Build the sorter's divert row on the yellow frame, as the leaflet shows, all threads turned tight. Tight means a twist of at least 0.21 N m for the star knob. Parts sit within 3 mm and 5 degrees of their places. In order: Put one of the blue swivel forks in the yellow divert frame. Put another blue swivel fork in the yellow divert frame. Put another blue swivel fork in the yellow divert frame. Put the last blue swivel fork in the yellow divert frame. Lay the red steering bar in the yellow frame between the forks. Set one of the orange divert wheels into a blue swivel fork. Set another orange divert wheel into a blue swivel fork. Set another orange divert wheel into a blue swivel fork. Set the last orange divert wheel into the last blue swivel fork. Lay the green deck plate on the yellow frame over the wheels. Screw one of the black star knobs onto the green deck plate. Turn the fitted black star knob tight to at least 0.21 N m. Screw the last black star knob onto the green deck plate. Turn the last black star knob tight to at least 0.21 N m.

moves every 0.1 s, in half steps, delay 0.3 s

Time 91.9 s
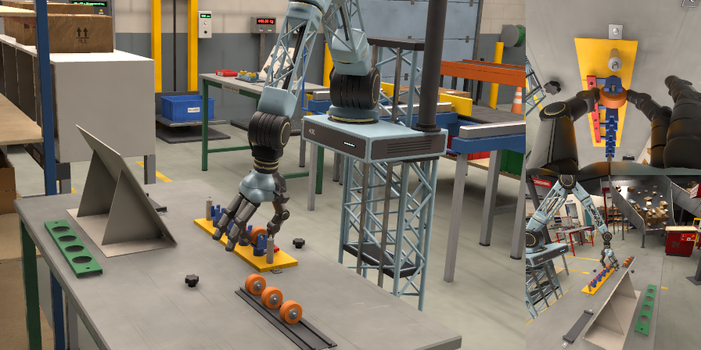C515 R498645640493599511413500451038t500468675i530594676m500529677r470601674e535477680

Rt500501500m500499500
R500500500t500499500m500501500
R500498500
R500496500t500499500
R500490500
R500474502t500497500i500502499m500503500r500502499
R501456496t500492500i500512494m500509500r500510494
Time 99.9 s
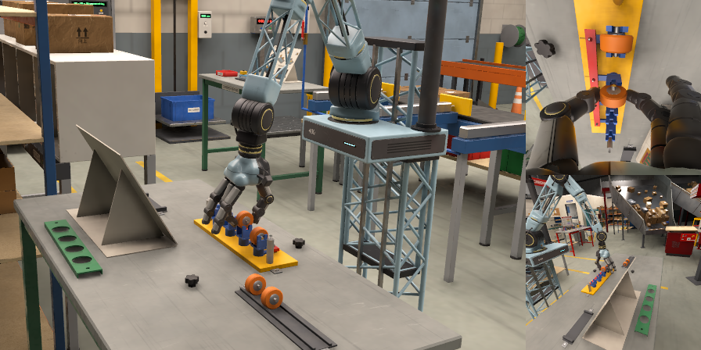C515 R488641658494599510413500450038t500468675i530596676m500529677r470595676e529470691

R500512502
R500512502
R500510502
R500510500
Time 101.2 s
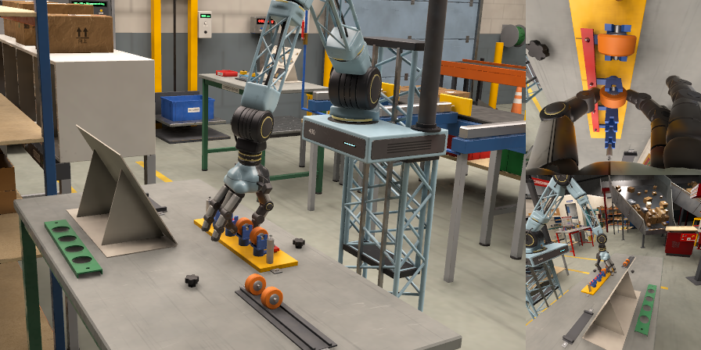C515 R488645658494599510413500450038t500468675i530596676m500529677r470595676e527473688

Rt500501500i500499500m500499500r500499500
R500498500t500499500i500501500m500501500r500501500
R500496500i500501500r500501500
R500494500t500499500
R500488500
R500472502t500497500m500502500
R501452498t500492500i500510494m500508500r500511494
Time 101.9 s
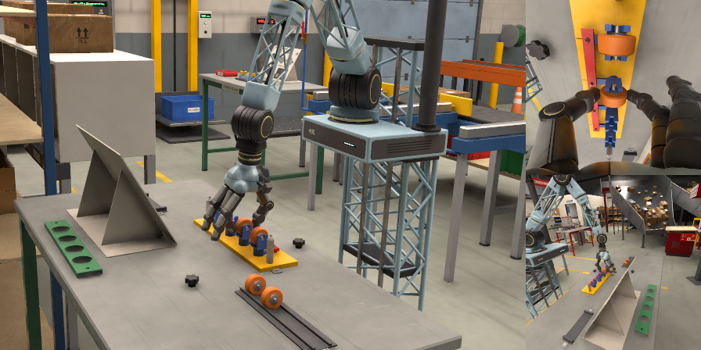C515 R488644658494599510413500450042t500466675i530597676m500531678r470596676e527472689

R504428481500502498500t500489500i500516491m500511500r500517491
R508418455498502499500t500493500i500520487m500508500r500519488
R517440418497500497500t500497500i500516489m500503500r500516489
R525476389497500497500i500513490r500513490
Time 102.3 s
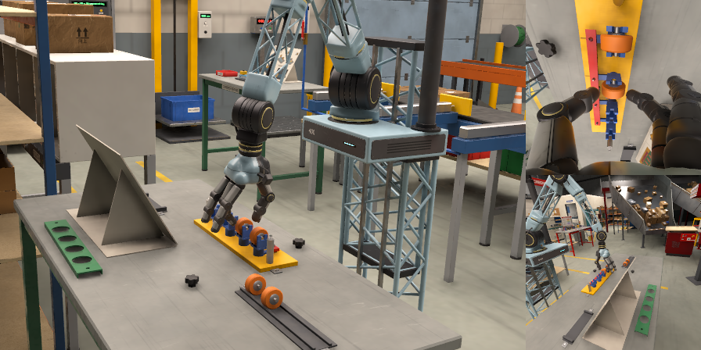C515 R488635656495599509413500450053t500461675i530604672m500537678r470604672e531467694

R527508372497500497500
R528520370495500497500i500505496r500505495
R529522372495500497500i500502498r500502498
R527522372493500498500
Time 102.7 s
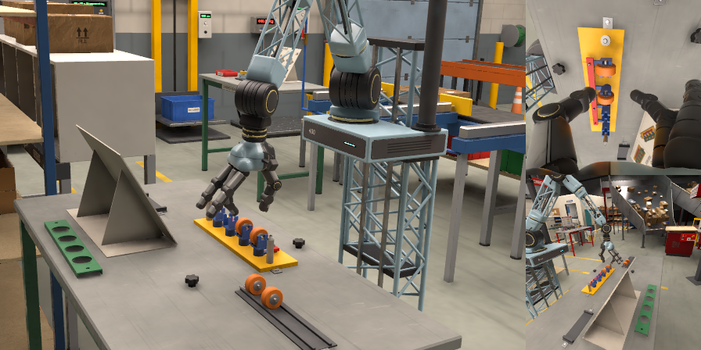C515 R492628636496600507413500451060t500457675i530623659m500540678r470622659e534468690

R527524372493500498500
R527522372493500498500i500503498
R527522372493500498500
R527522374i500502498
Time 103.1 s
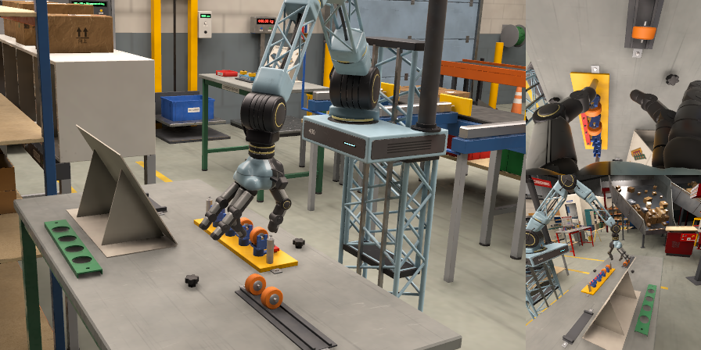C515 R498633609498600504413501451060t500457675i530622659m500540678r470624657e534480677

R525524381496500499500
R523524392494500499500
R516526420
R511524450
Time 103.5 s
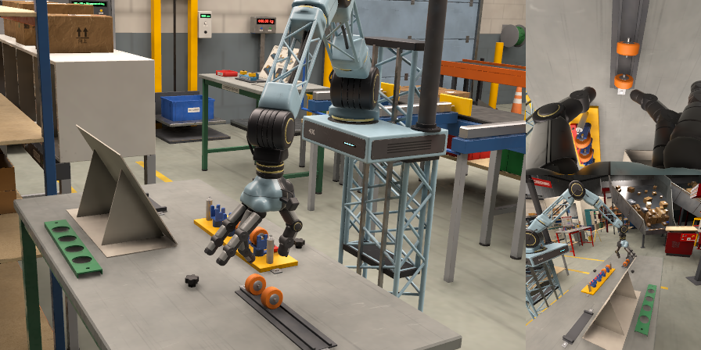C515 R503637583500600502413501451060t500457675i530625657m500540678r470624657e536494664

R505516478
R501508494
hold
hold
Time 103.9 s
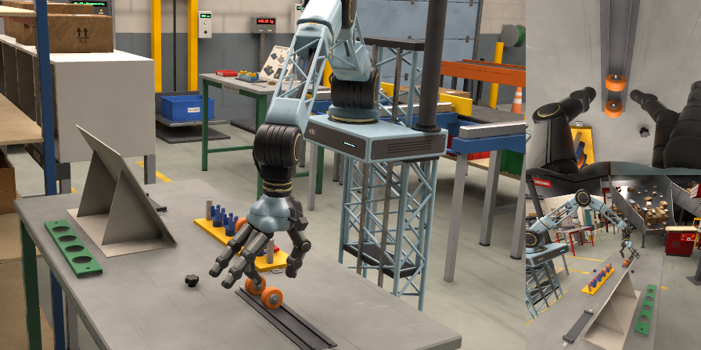C515 R506642571500600501413500451060t500457675i530625657m500540678r470624657e537504657

hold
R494512501
R490526500500500498500
R492540500
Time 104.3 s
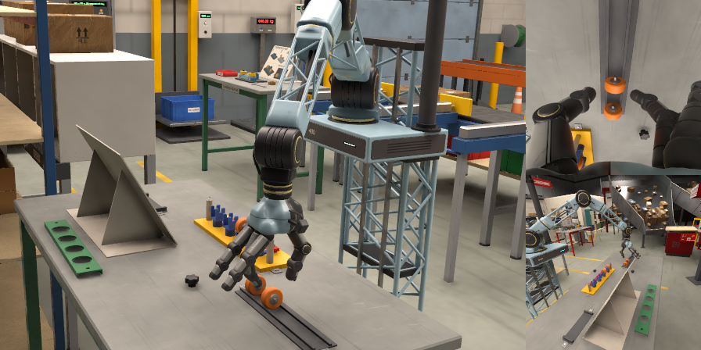C515 R505642571500600500413500451060t500457675i530625657m500540678r470624657e537503658

R496546499t500501500m500499500
R502542500t500505500m500495500
R500530500t500508500m500492500
R500516500t500511500m500489500
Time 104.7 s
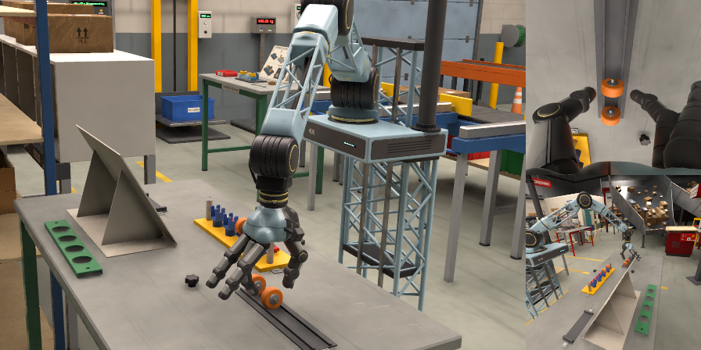C515 R504648571501600500413501451060t500457675i530625657m500540678r470624657e535507656

R500506500t500502500m500497500
Rt500506499i500496504m500491498r500496503
Rt500510497i500493506m500485495r500493506
Rt500514496i500493506m500480493r500492506
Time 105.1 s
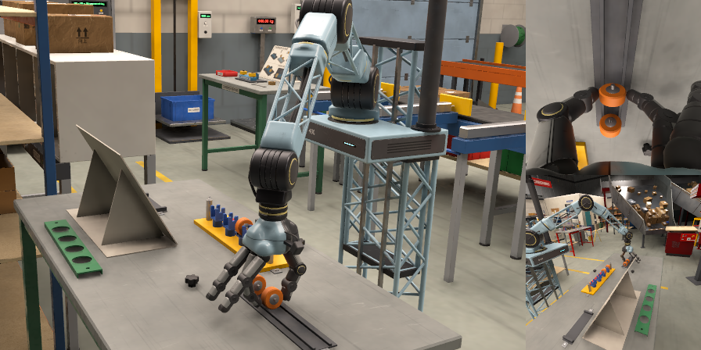C515 R504654571501600500413501451043t500465676i530625657m500531678r470624657e534511654

Ri500492506r500492506
Rt500514497i500492506m500481495r500492506
Ri500492506r500492505
R500488502i500492505r500492505
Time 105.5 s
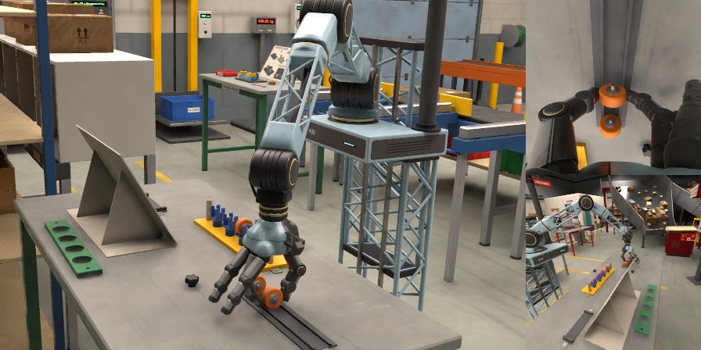C515 R504654571501600500413501451038t500467675i530617663m500528676r470616663e534511654

R500466502i500492505m500480494r500492505
R497442513i500492505r500492505
R491422537502500501500i500492505r500492504
R482424570r500491504
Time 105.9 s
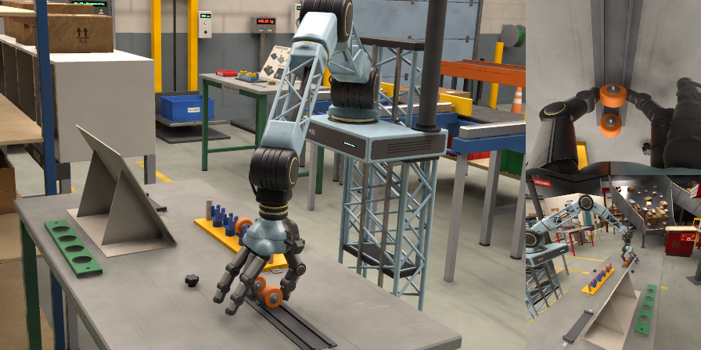C515 R504651571501600500413500451038t500468675i530607670m500529677r470607670e534509655

R475440599502500501500i500497502r500493504
R469462619504500501500
R467474625
R467478625504500501500i500501499
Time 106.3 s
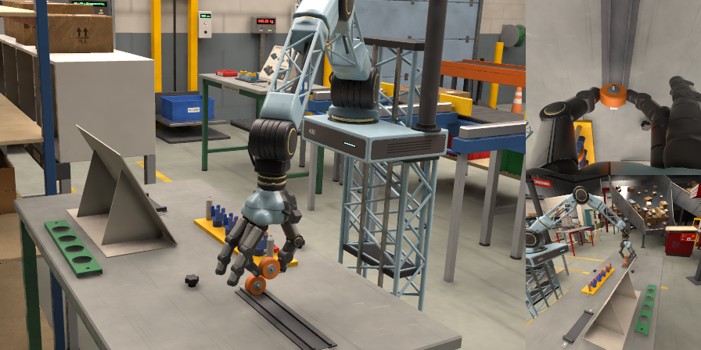C515 R501637583499600500413500451038t500468675i530600675m500529677r470597675e535494665

R465478628505500503500
R467480627507500502500
R467480627i500498500r500499500
R467480625506500501500
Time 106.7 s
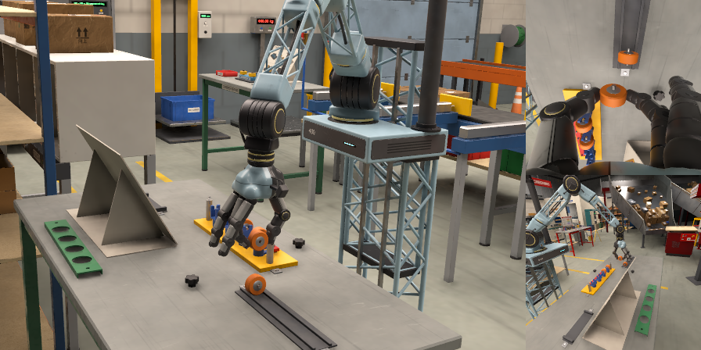C515 R495632609498600502413499451038t500468675i530601674m500529677r470595676e533479678

R467480625507500502500i500496502
R469480625i500496502
R469480625505500503500
R465482628
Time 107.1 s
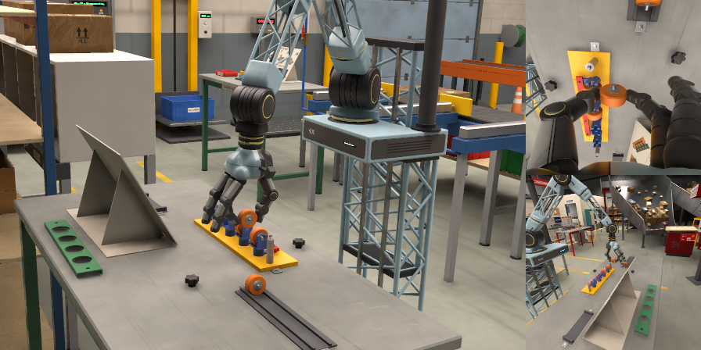C515 R488628635497600505413500451038t500468675i530598675m500529677r470594677e531469691

R467486627504500501500
R471506616504500501500
R476534594504502501500
R485554563504502501500
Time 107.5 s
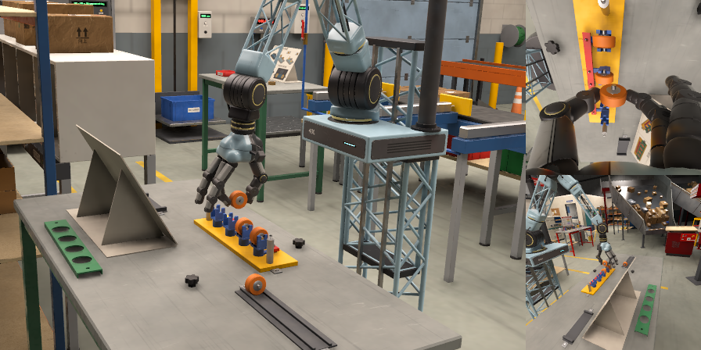C515 R482625661495600507413499450038t500468675i530595676m500529677r470594676e530461704

R493556529
R498540507
R500520500
R500506500
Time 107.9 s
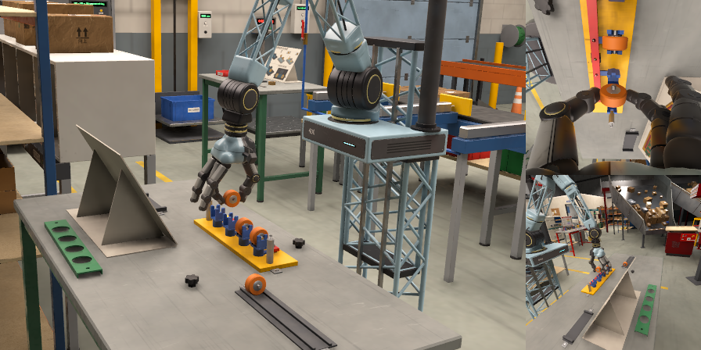C515 R478633675495599509413500451038t500468675i530595676m500529677r470594676e524463704

hold
hold
R498502500500498500500
R498506500
R498508500500498500500
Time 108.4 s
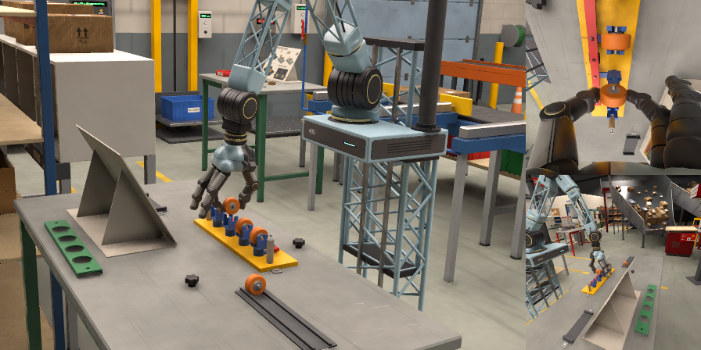C515 R478636675495599509413500451038t500468675i530595676m500529677r470594676e523465702

R500510500
R500510500
R500512500
R500512500
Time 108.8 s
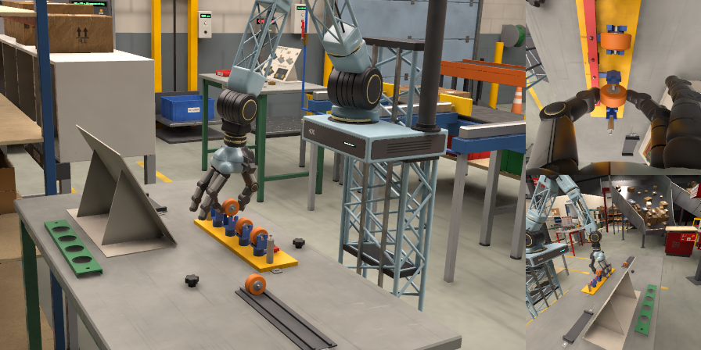C515 R478638675495599509413500450038t500468675i530595676m500529677r470594676e522466702

R500512500
R500512500
R500512500
R500512500
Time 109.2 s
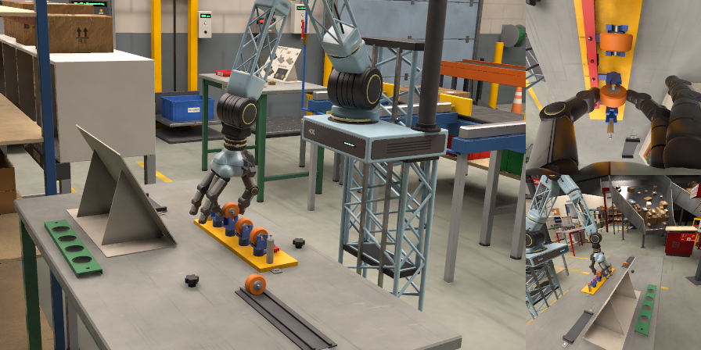C515 R478640675495599509413500450038t500468675i530595676m500529677r470594676e521468700

R500510500
R500510502
R500512502
R500512500
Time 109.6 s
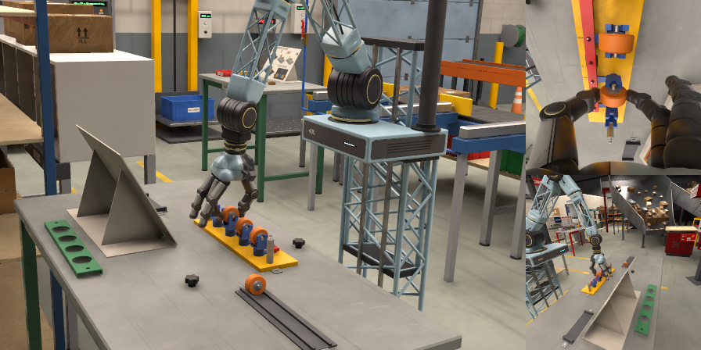C515 R478643675495599509413500450038t500468675i530595676m500529677r470594676e520469698

R498510500
R500500500
hold
R500500500
